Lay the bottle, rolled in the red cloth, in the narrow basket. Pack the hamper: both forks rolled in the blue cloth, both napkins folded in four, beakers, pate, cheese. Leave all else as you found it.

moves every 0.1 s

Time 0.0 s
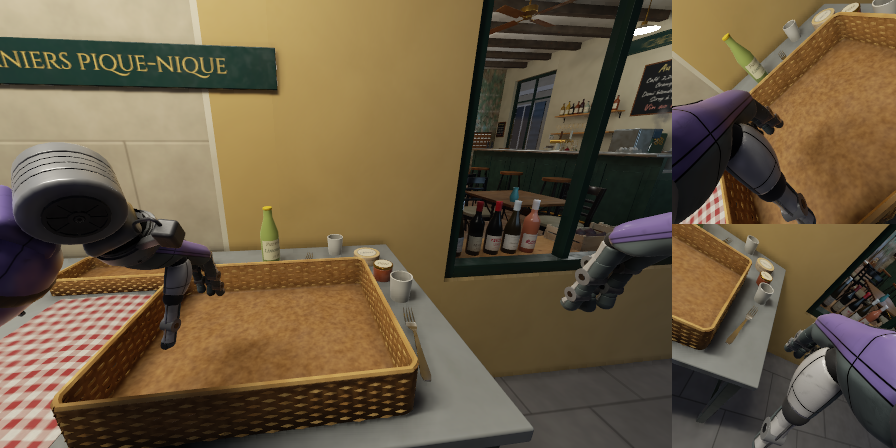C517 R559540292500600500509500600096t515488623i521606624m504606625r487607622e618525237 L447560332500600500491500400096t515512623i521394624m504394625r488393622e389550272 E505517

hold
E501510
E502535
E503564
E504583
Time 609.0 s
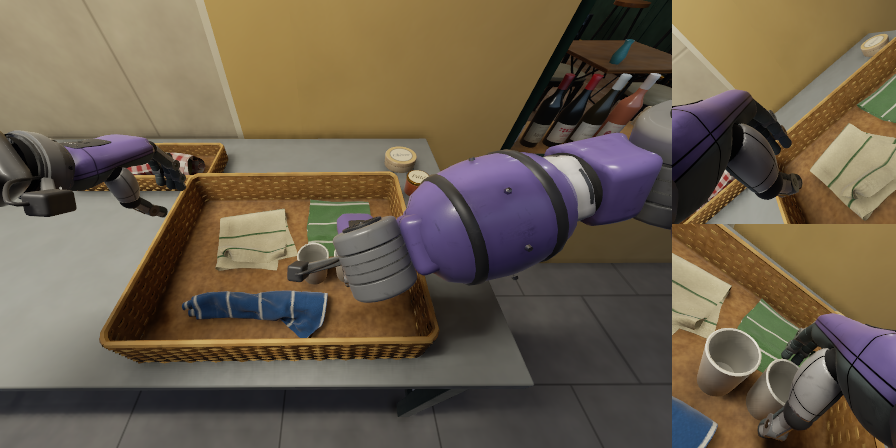C548 R503601316500599510499490599076t515501625i521592625m504592625r487593622e576533295 L433569323505597524479524405033t515477624i521429626m504429626r488428622e372531234 E500549

R501480500
R500479500
R500481500
R500489500
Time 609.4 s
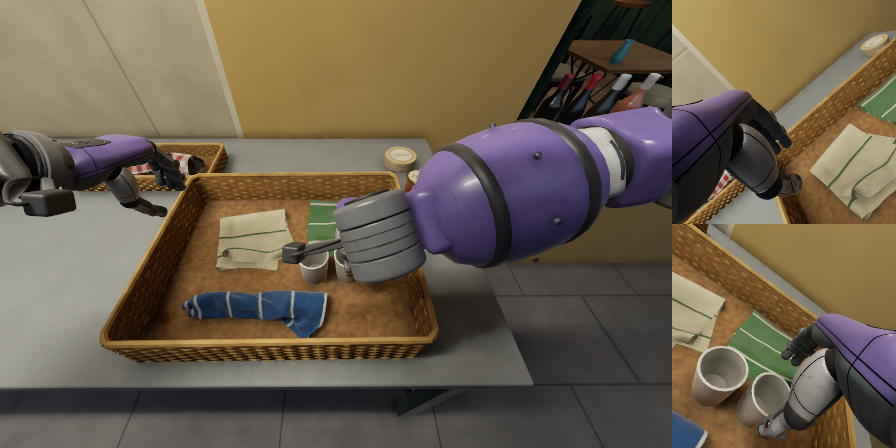C548 R503592316500599510499490599076t515501625i521592625m504592625r487593622e577528295 L433568323505597524479524405033t515477624i521429626m504429626r488428622e372531234 E500549

R500496500
hold
hold
R503494505
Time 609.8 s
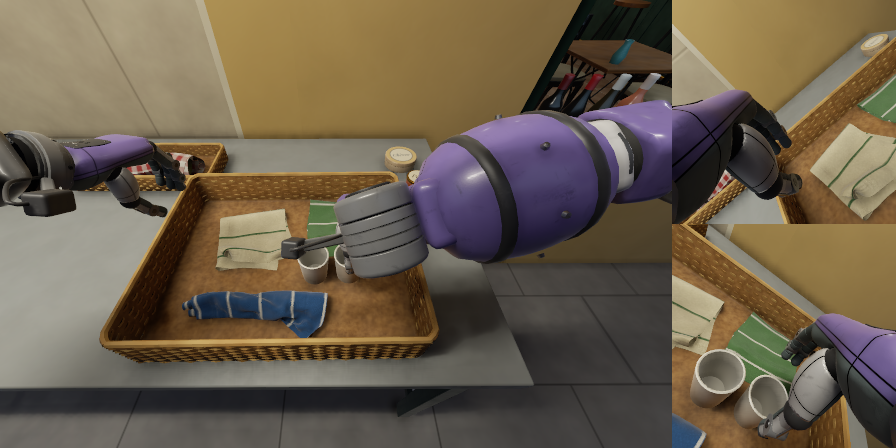C548 R503590316500599510499490599076t515501625i521592625m504592625r487593622e577528295 L433568323505597524479524405033t515477624i521429626m504429626r488428622e372531234 E500549

R506488509
R509485511e510487494
R509485512
R510487514
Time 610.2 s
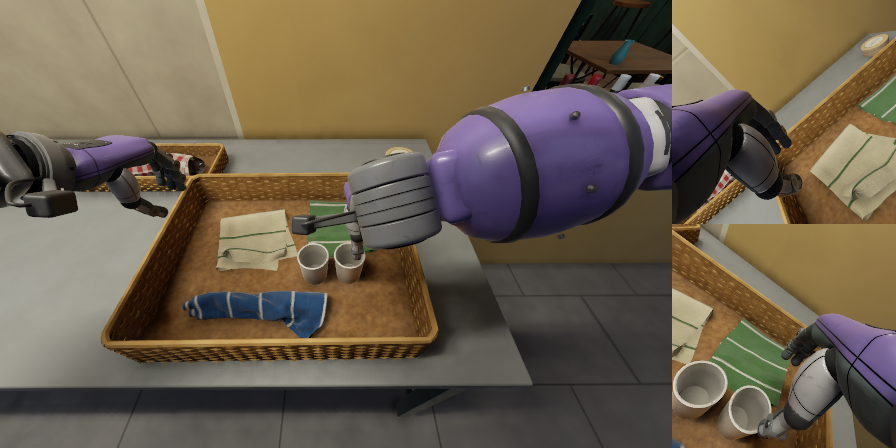C548 R506584321500599510499490599076t515501625i521592625m504592625r487593622e581524293 L433569323505597524479524405033t515477624i521429626m504429626r488428622e372531234 E500549

R512489516t500499500i500501500m500501500r500501500
R515492520499501500500
R518495523i500501500m500501500
R520497526499500500500
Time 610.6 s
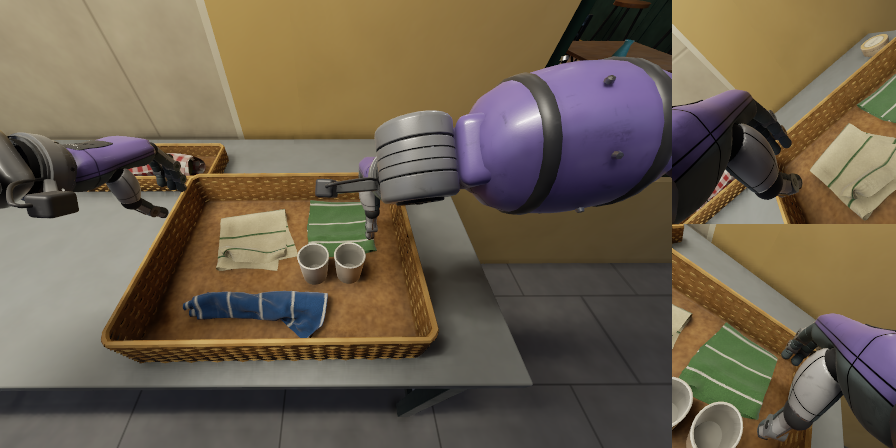C548 R513581329500600509500491600078t515500624i521593625m504593625r487593622e587522289 L433569323505597524479524405033t515477624i521429626m504429626r488428622e372531234 E500549

R521498527e513498491
R522499528499500500500e511498492
R524500530e511499492
R524499531499500500500
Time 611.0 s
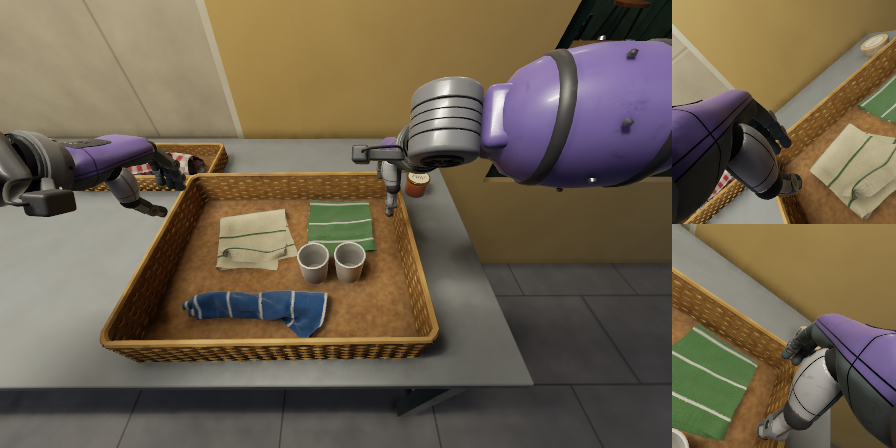C548 R522580341500600507500493600078t515500624i521593625m504593625r487594622e593521285 L433569323505597524479524405033t515477624i521429626m504429626r488428622e372531234 E500549

R523500529
R523500529499500500500
R522500529
R522501529
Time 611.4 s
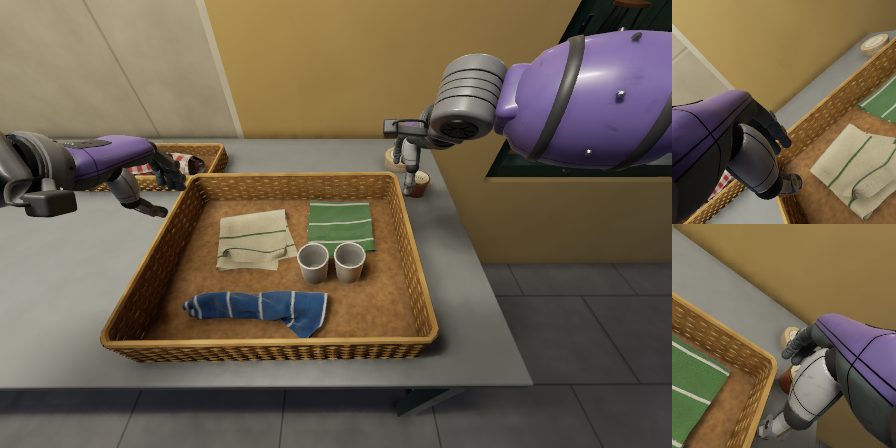C548 R532580354500600505500495600078t515500624i521593625m504593625r487594622e594522284 L433569323505597524479524405033t515477624i521429626m504429626r488428622e372531234 E500549

R522502529499500500500e499501501
R521502527e496498503
R518503525
R515506522500500500500
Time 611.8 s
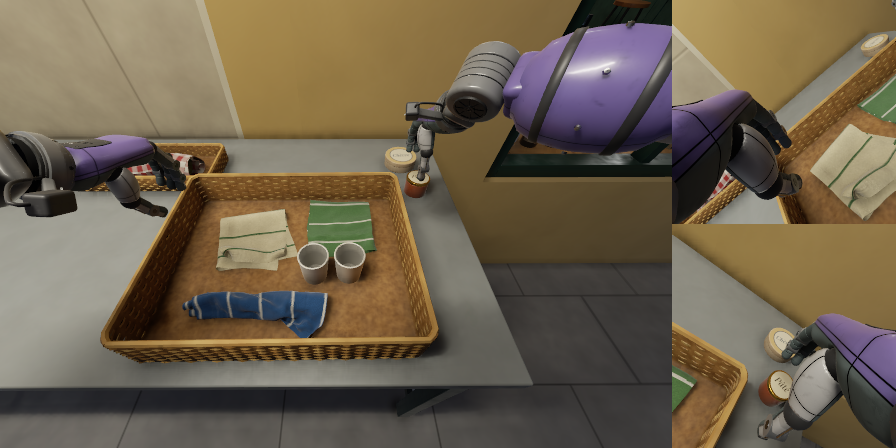C548 R541581366500600504499496600078t515500624i521593625m504593625r487594622e593523285 L433569323505597524479524405033t515477624i521429626m504429626r488428622e372531234 E500549

R514510520
R511511517
R509513514
R508514514
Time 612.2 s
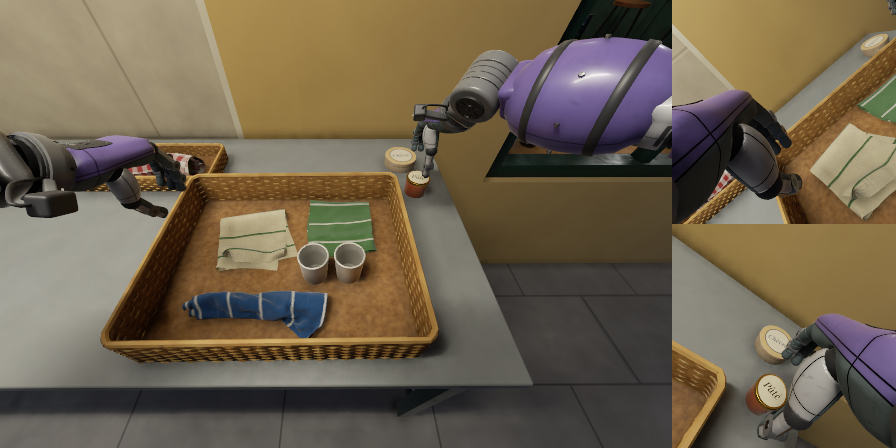C548 R546586373500600503499497600078t515500624i521593625m504593625r487594622e591526287 L433569323505597524479524405033t515477624i521429626m504429626r488428622e372531234 E500549

R508515514
R508515514
R507513512
R505508508
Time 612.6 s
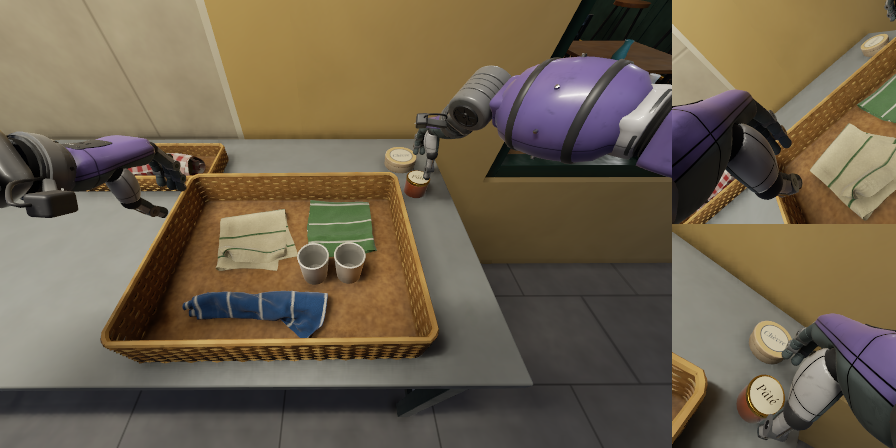C548 R549592379500600504499496600078t515500624i521593625m504593625r487594622e588530289 L433569323505597524479524405033t515477624i521429626m504429626r488428622e372531234 E500549

hold
hold
hold
R500506500
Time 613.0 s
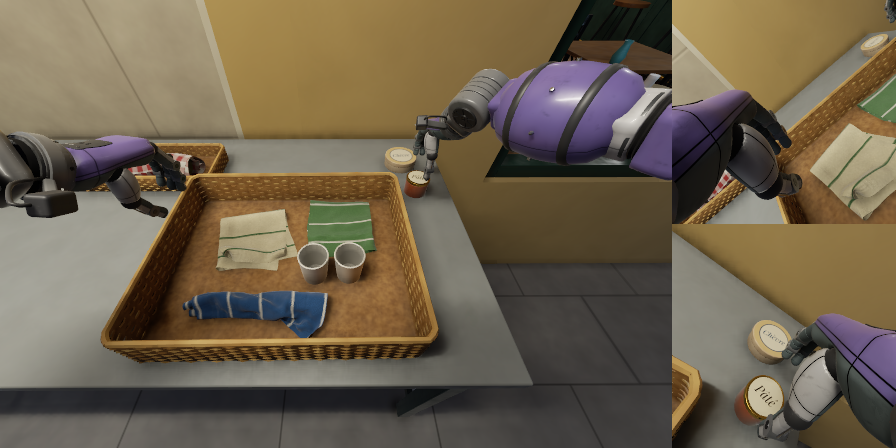C548 R550593380500600504499496600078t515500624i521593625m504593625r487594622e587531290 L433569323505597524479524405033t515477624i521429626m504429626r488428622e372531234 E500549

R500513500
R500516500
R500516500
R499515500e496504503
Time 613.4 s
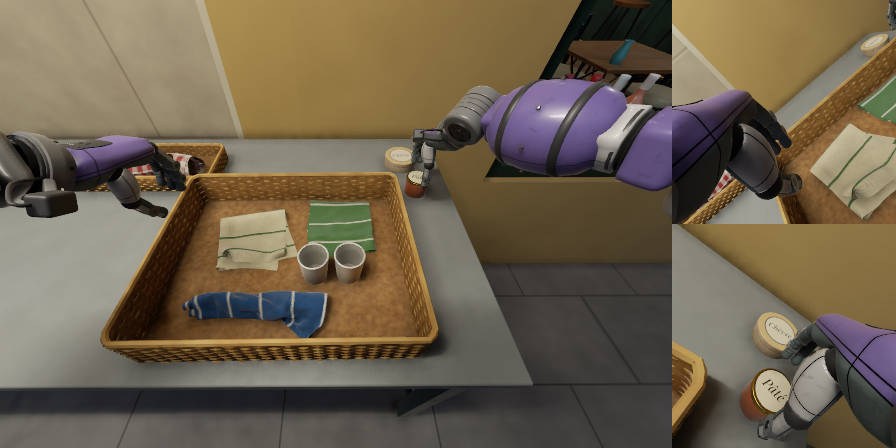C548 R550599380500600504500496600078t515500624i521593625m504593625r487594622e586534290 L433569323505597524479524405033t515477624i521429626m504429626r488428622e372531234 E500549

R499515500t500502500i500498500m500498500r500498500
R500512500t500505500i500497500
R500511500t500502500i500499500
R500510500
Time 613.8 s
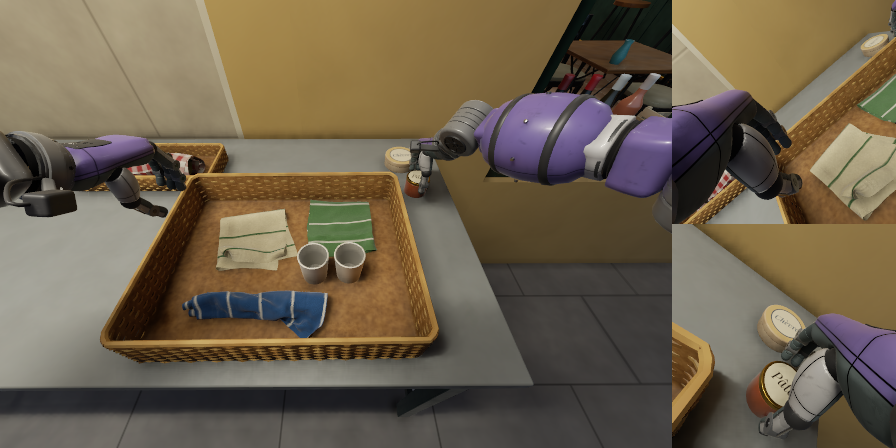C548 R550605380500600504499496600073t515503624i521591625m504591625r487592622e585536290 L433569323505597524479524405033t515477624i521429626m504429626r488428622e372531234 E500549

R500510500
R500510500
R500509500
R500506500
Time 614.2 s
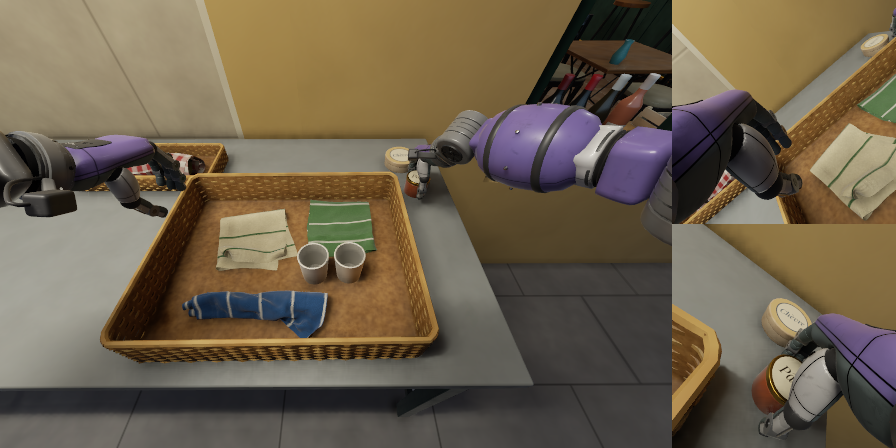C548 R550609380500600504500496600074t515503624i521591625m504591625r487592622e584538291 L433569323505597524479524405033t515477624i521429626m504429626r488428622e372531234 E500549

hold
hold
Rt500502500i500497500m500497500r500497500
Rt500504500i500495500m500495500r500495500
Rt500504500i500495500m500495500r500495500
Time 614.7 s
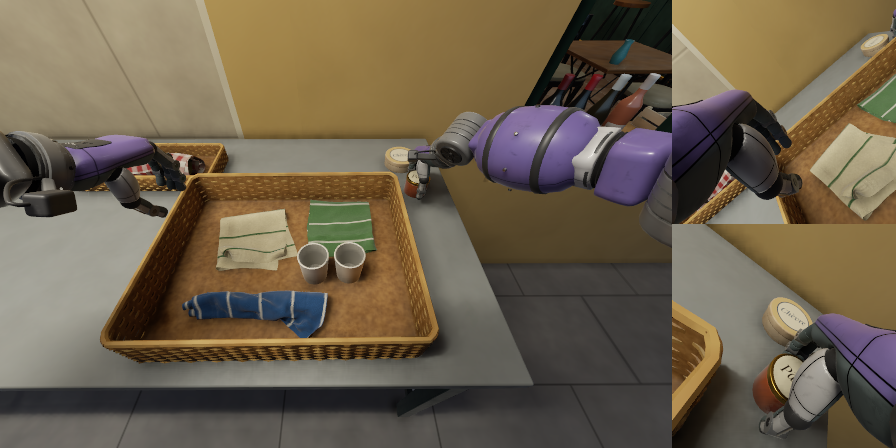C548 R550609380500600504499496600068t515505624i521588625m504588625r487588622e584538291 L433569323505597524479524405033t515477624i521429626m504429626r488428622e372531234 E500549

Rt500504500i500496500m500496500r500496500
Rt500502500i500498500m500499500
Rt500508500i500495500m500498500
Rt500501500i500499500m500499500
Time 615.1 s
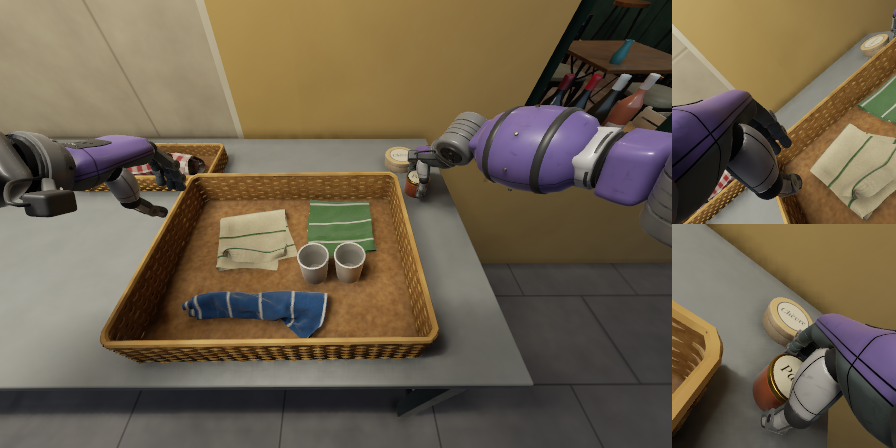C548 R550609380500600504499496600061t515509625i521584625m504585625r487585622e584538291 L433569323505597524479524405033t515477624i521429626m504429626r488428622e372531234 E500549

Rt501508500i500495500m500497500
Rt500498500i500501500m499500500
hold
Rt500499500i501500500m500497500r500497500
Rt500499500i500499500m500495500r500492500
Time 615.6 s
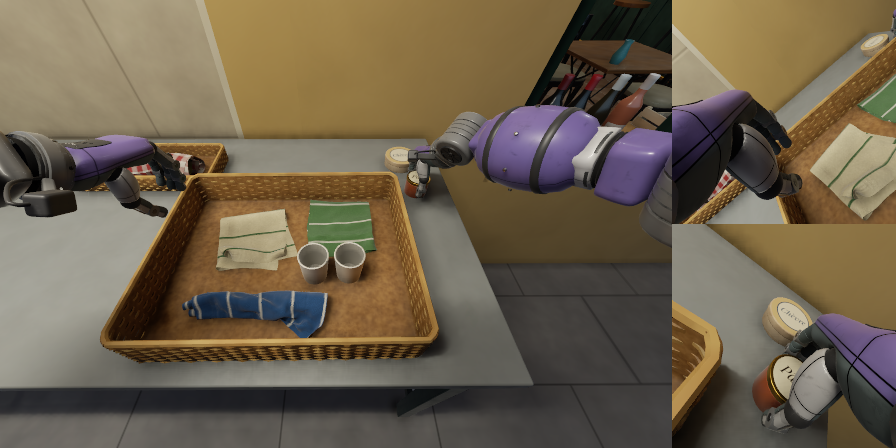C548 R550609380500600504499496600058t515511625i521583625m504583625r487583622e584538291 L433569323505597524479524405033t515477624i521429626m504429626r488428622e372531234 E500549

Ri500499500m500495500r500495500
Rt500504500i500498500m500499500r500496500
Rt501512499i500494500m501499499
Rt501520497i500490499m501496499
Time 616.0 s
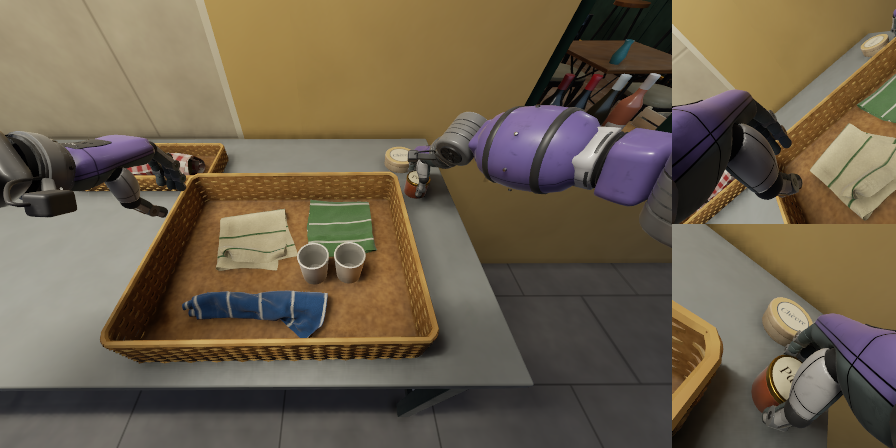C548 R550609380500600504499496600053t515513624i521581625m504581625r488578622e584538291 L433569323505597524479524405033t515477624i521429626m504429626r488428622e372531234 E500549

Rt501519497i499490499m500494499
Rt501519497i499487499m500490499r500498500
Rt501519497m500490498r500496500
Ri500487498
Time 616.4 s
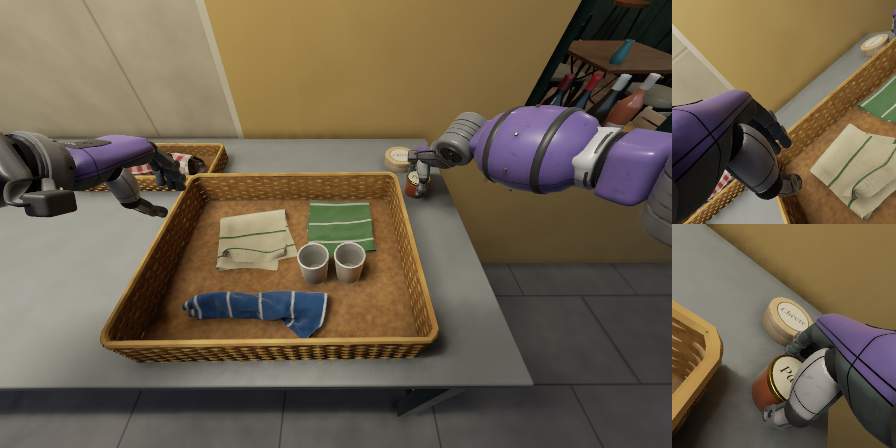C548 R550609380500600504499496600051t515514624i521580626m504580625r488576622e584538291 L433569323505597524479524405033t515477624i521429626m504429626r488428622e372531234 E500549

hold
hold
hold
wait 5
R500495500
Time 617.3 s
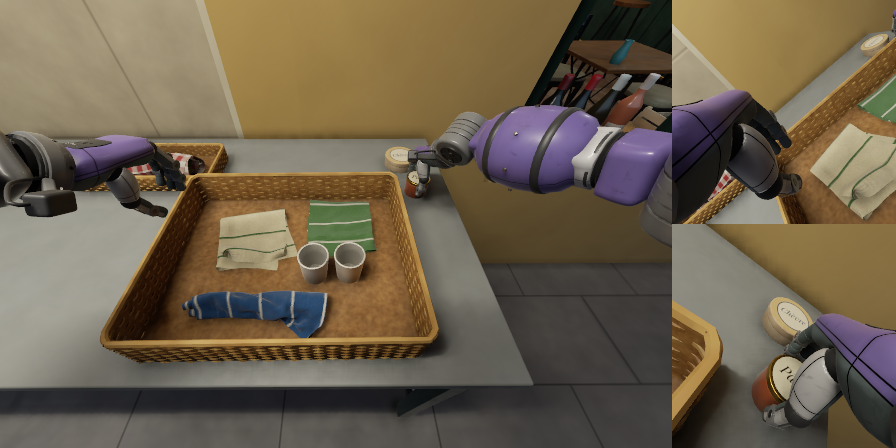C548 R550609380500600504500496600051t515514624i521580625m504580625r488574622e584538291 L433569323505597524479524405033t515477624i521429626m504429626r488428622e372531234 E500549

R500491500
R500489500
R500489500
R500488500
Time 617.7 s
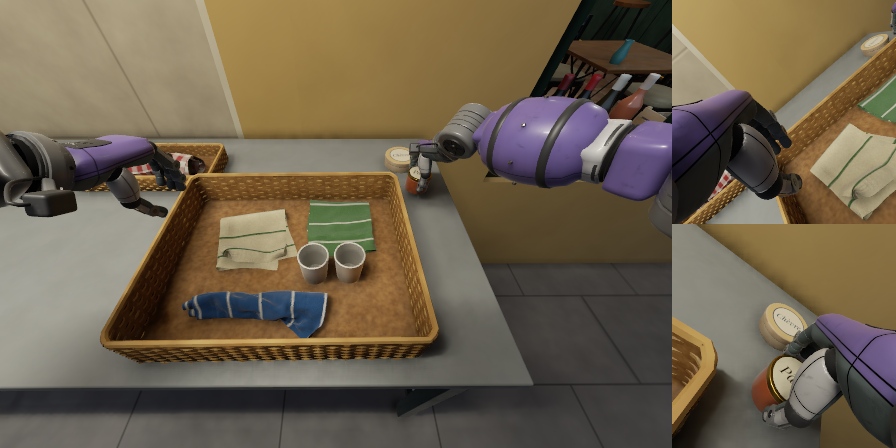C548 R550605380500600504499496600051t515514624i521580625m504580625r488574622e585537290 L433569323505597524479524405033t515477624i521429626m504429626r488428622e372531234 E500549

R500487500
R499485499
R499481499
R499479498e503487499
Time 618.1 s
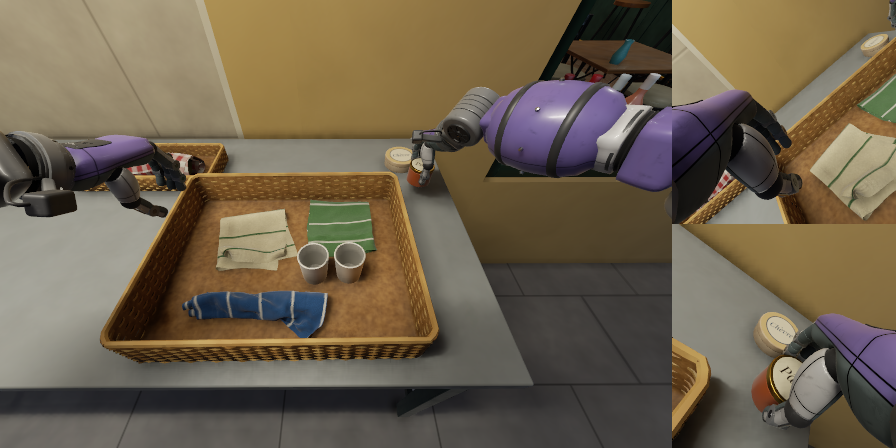C548 R549599380500600504500496600051t515514624i521580625m504580625r488574622e587534290 L433569323505597524479524405033t515477624i521429626m504429626r488428622e372531234 E500549

R499479498e503486499
R499479498
R499480497
R499478498
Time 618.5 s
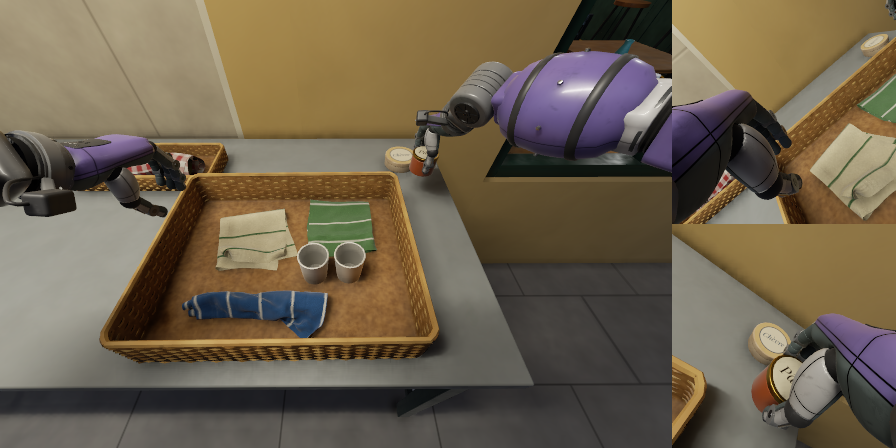C548 R549589379500600504500496600051t515514624i521580625m504580625r488574622e588529289 L433569323505597524479524405033t515477624i521429626m504429626r488428622e372531234 E500549

R499481498
R499488499
R500495500
hold
hold
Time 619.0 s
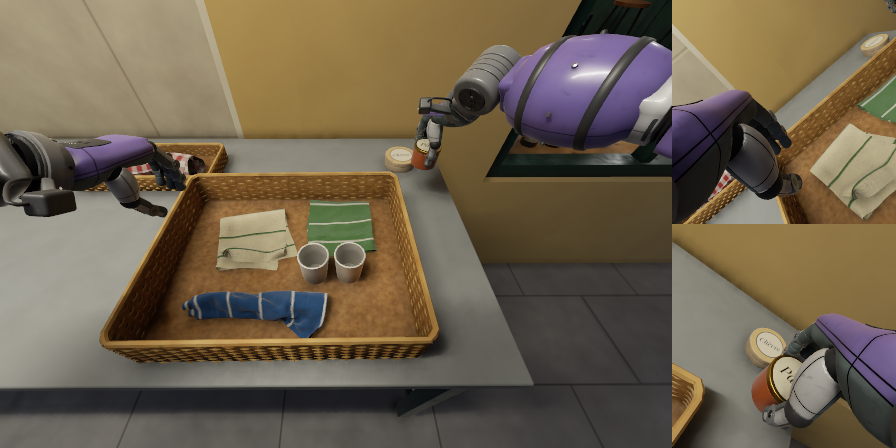C548 R549585378500600504499496600051t515514624i521580625m504580625r488574622e589526288 L433569323505597524479524405033t515477624i521429626m504429626r488428622e372531234 E500549

R496494495
R493489489
R491488484
R490490481
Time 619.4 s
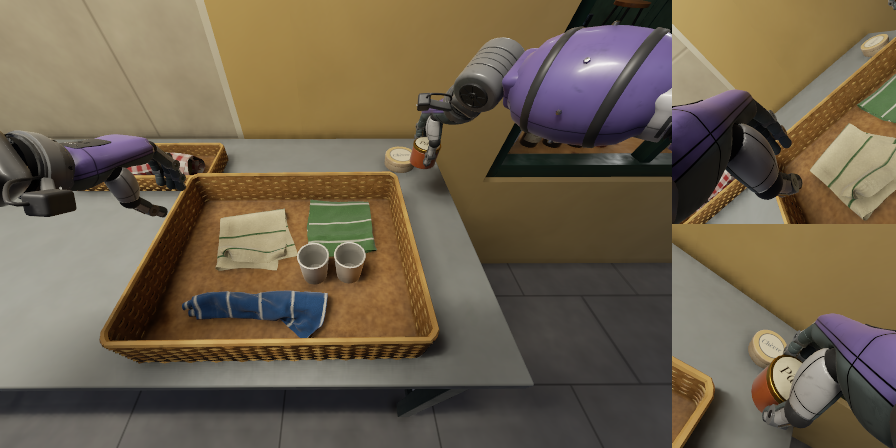C548 R546582374500600504499496600051t515514624i521580625m504580625r488574622e591525287 L433569323505597524479524405033t515477624i521429626m504429626r488428622e372531234 E500549

R487492477500498500500e509492493
R486495474499495500500e510491491
R484496470499494500500
R483497469500494500500t500520497m501492499
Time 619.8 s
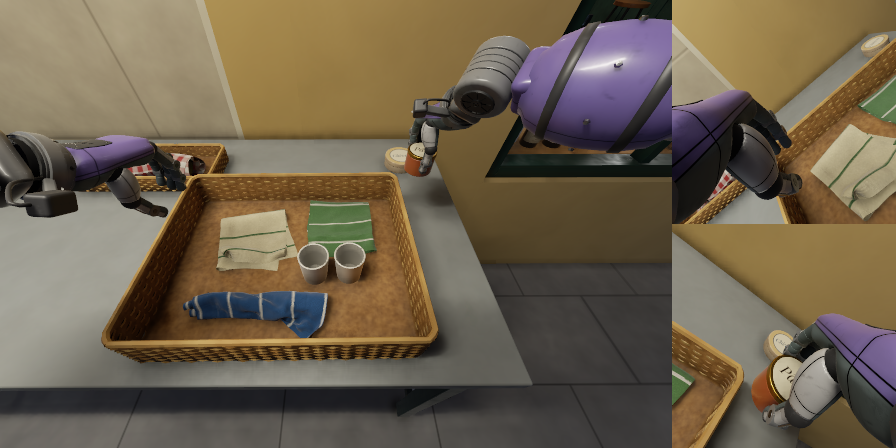C548 R541579365500600504495496600051t515514624i521580625m504580625r488574622e595522283 L433569323505597524479524405033t515477624i521429626m504429626r488428622e372530234 E500549

R483501466499493500500
R482498465500493500500
R482498465500494500500
R482499465499494500500e505497495
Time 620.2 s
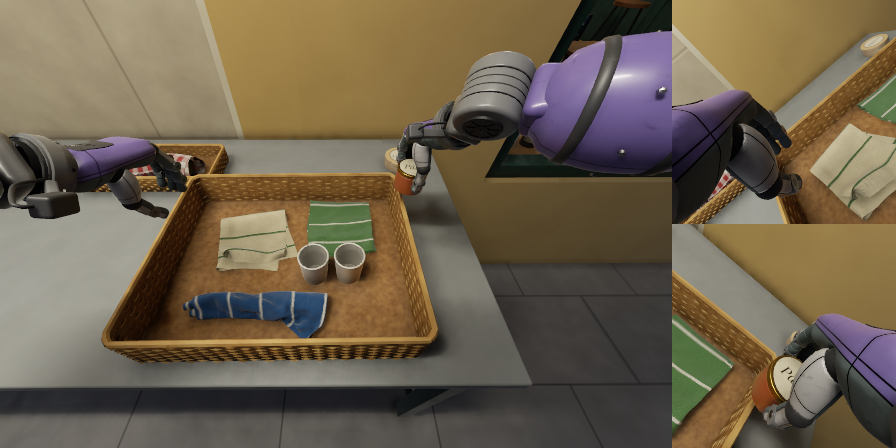C548 R534579350500600504485496599051t515514624i522580625m504580626r488574622e599523280 L433569323505597524479524405033t515477624i521429626m504429626r488428622e372531234 E500549

R483500466499494500500e505496495
R483500466499494500500e504498496
R484500468500494501500e502499497
R486502471500494500500
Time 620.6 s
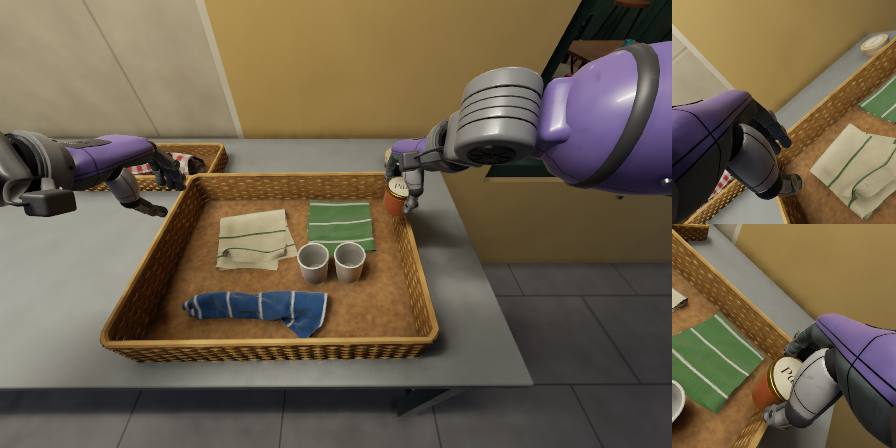C548 R525579334499600504476496597051t514514624i522580625m504580626r488574622e601521278 L433569323505597524479524405033t515477624i521429626m504429626r488428622e372531234 E500549

R489504473499496500500
R491506477
R493507480
R495508482t502521497m500492498
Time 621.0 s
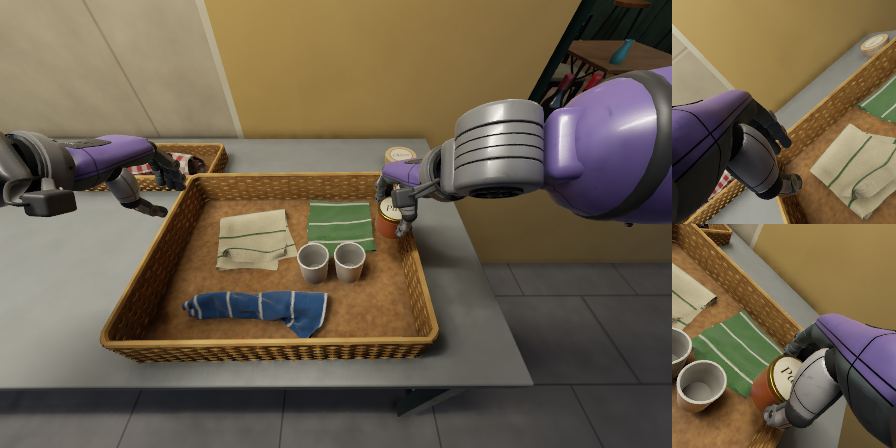C548 R522581324499600504472496596051t514514624i522580625m504580626r488574622e601522278 L433569323505597524479524405033t515477624i521429626m504429626r488428622e372531234 E500549

R496510484
R497512487
R498513490
R499514494e500506501
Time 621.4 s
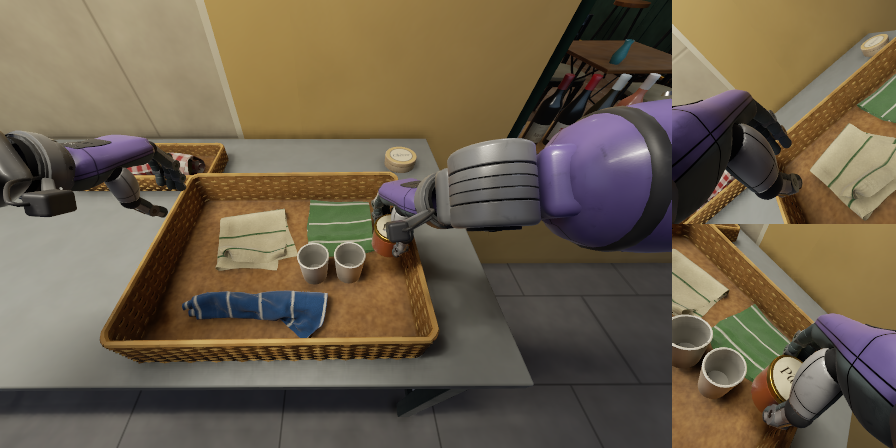C548 R520586318499600504473496596051t515514625i522580625m504580625r488574622e601526278 L433569323505597524479524405033t515477624i521429626m504429626r488428622e372531234 E500549

R499515496e498505502
R499515498
R500517499
R500516500
